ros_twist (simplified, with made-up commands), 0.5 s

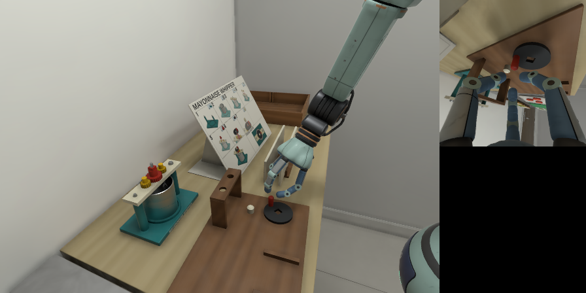R 392 55 79, 30 49 -82, -76 64 10, 28, tips 0 -22 147, 19 11 147, -19 11 147. Base. Camera 170 538 498, 56 -68 -48, -79 -61 -6

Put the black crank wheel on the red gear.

twist: {linear: {x: 0.000, y: 0.000, z: -0.022}, angular: {x: -0.01, y: 0.00, z: -0.01}}
gripper: {position: 0.028}
thumb: {thumb_x: 0.000, thumb_y: 0.000, thumb_z: 0.000}
index: {index_x: 0.000, index_y: 0.000, index_z: 0.000}
middle: {middle_x: 0.000, middle_y: 0.000, middle_z: 0.000}
cmd_vel: {linear: {x: 0.000, y: 0.000}, angular: {z: 0.000}}
